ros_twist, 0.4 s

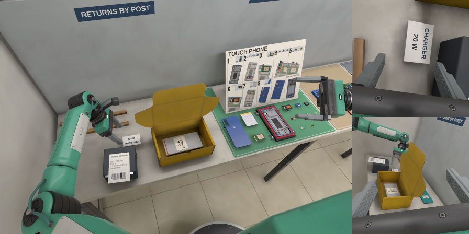R 445 -227 1160, 36 93 -7, 85 -30 43, 110. L 635 364 886, -16 -43 -89, -99 11 12, 77. Base. Camera 133 290 1642, 56 -19 -81, -27 -96 4

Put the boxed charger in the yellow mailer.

right_twist: {linear: {x: 0.001, y: -0.003, z: -0.001}, angular: {x: 0.00, y: 0.00, z: 0.00}}
right_gripper: {position: 0.110}
left_twist: {linear: {x: -0.036, y: -0.089, z: 0.011}, angular: {x: 0.47, y: 0.24, z: 0.01}}
left_gripper: {position: 0.071}
cmd_vel: {linear: {x: 0.000, y: 0.000}, angular: {z: 0.000}}
